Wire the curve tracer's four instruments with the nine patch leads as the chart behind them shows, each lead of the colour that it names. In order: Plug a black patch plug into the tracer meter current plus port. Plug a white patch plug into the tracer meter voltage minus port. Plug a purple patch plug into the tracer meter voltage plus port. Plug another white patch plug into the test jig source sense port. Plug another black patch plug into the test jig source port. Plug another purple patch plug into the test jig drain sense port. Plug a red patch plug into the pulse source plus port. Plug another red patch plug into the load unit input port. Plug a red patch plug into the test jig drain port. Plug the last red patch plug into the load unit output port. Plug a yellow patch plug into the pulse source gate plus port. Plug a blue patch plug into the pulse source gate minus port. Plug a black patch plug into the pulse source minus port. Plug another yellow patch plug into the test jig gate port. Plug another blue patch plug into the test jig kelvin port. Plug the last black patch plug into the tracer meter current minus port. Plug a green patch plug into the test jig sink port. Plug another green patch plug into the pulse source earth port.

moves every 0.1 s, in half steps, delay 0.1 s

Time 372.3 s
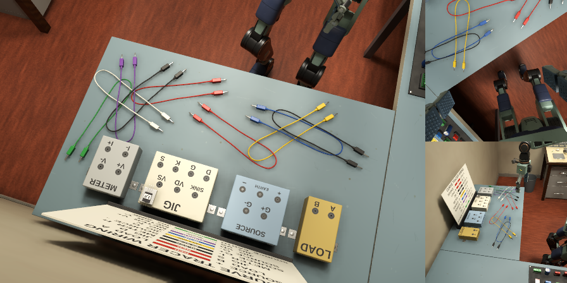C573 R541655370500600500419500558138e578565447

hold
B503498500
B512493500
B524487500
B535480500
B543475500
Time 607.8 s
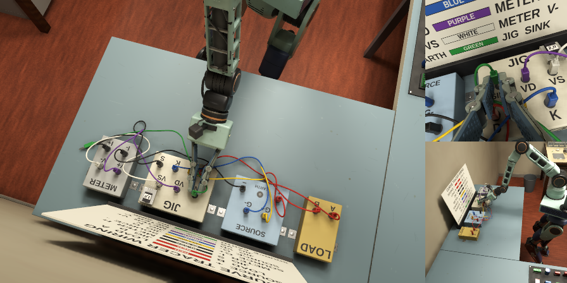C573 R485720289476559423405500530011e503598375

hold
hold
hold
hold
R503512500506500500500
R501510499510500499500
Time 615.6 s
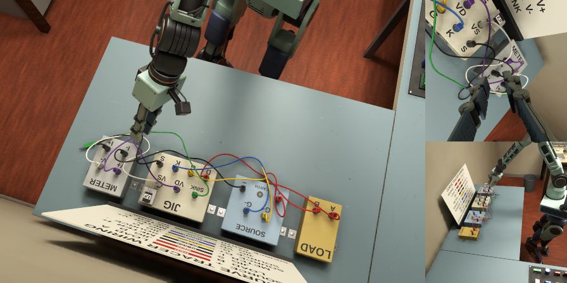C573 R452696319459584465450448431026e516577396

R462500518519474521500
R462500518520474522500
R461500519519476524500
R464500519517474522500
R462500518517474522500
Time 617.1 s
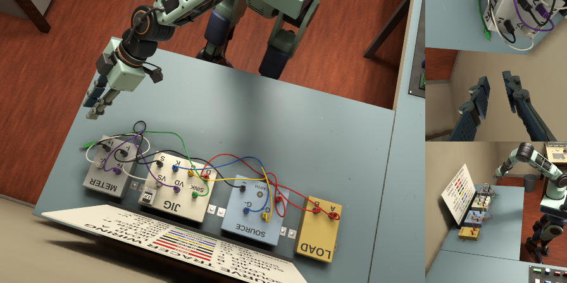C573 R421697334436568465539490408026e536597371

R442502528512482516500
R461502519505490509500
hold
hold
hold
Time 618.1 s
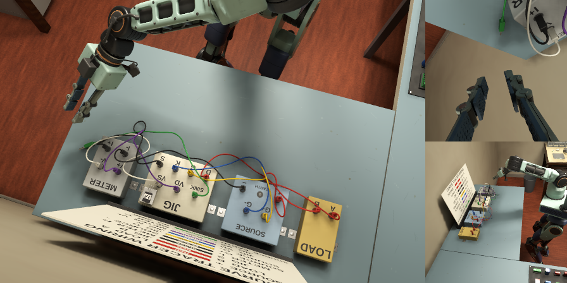C573 R407708335440564453561500421032e527618359

R486574475500462500500
R494574476499464501500e438578491
R501574477499466501500
R508572479500472500500
R512564481500480500500
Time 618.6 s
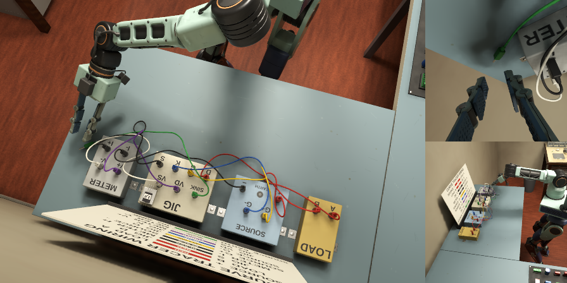C573 R405728328458564436584500445032e510638355

R514550485500490500500
R512538489500496500500
R506520495
hold
hold
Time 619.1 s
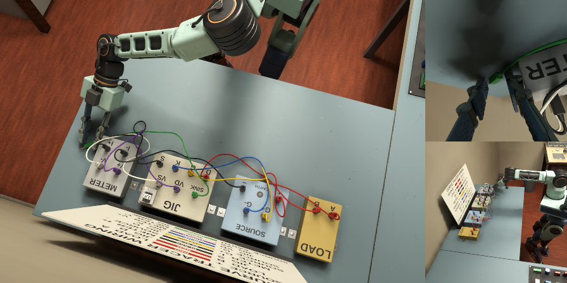C573 R407737325462564433587500451031e506647355

R503506497501500499469
hold
hold
R500504500
hold
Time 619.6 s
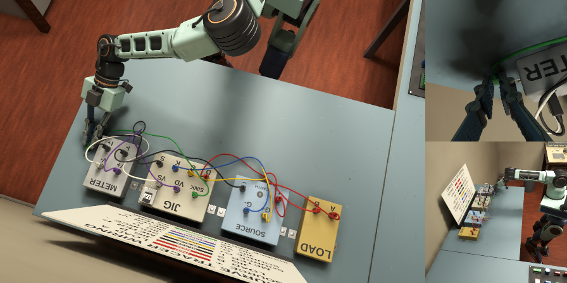C573 R407738325463564433587500451011e506647355

hold
R500496500
R500482500
R500466500
R500456500
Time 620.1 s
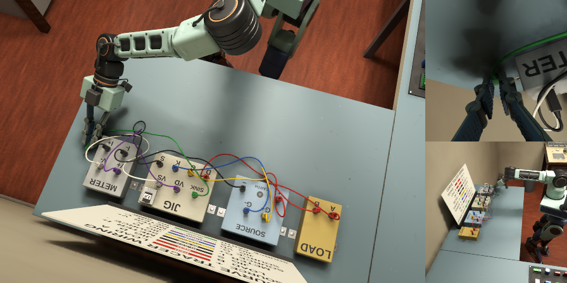C573 R407735325463564433587500451011e506646355

R500464500
R500480500
R499496501
hold
hold
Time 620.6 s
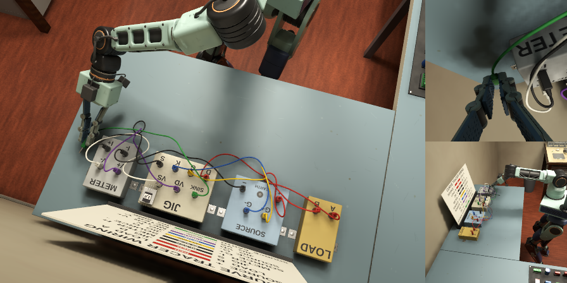C573 R407729325463564433587500451011e508641355

hold
R483484493500498500515
R465472485499496501500
R462492475499494501500
R473524467500494500500
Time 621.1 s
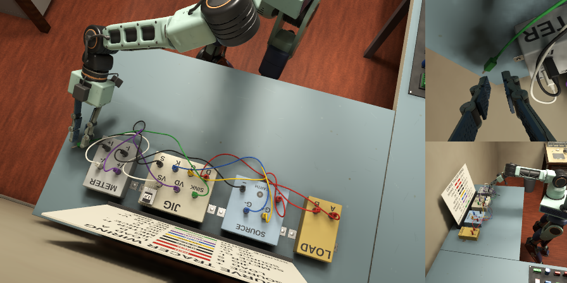C573 R402726323464564432588500453026e505640356

R492544470500494500500
R508548479e497538497
R514542485e506536495
R510532491
R504518496500500500500
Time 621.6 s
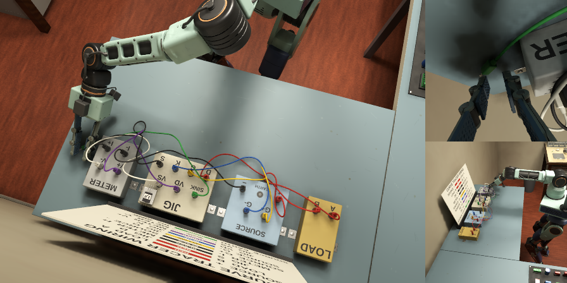C573 R402736317466564431590500456026e501648357

hold
hold
hold
R499502511
R497500524
R497502532
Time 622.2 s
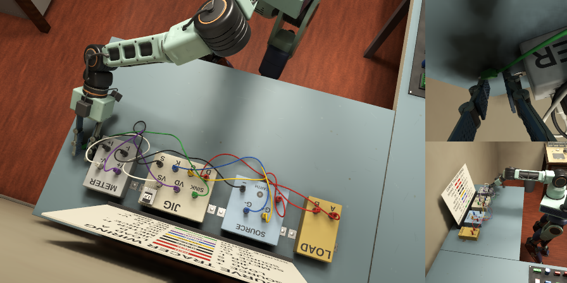C573 R402737318466563430590500456026e501649356

R497504530
R498506518
hold
hold
R500504506501500499490
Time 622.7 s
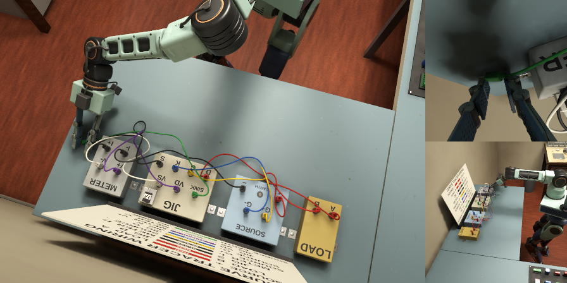C573 R401737322466563430590500457026e500650357

R500504506501500499490
R500504506501500499490
R501508504501500499490
R503506503501502499492
R503506503501502499492
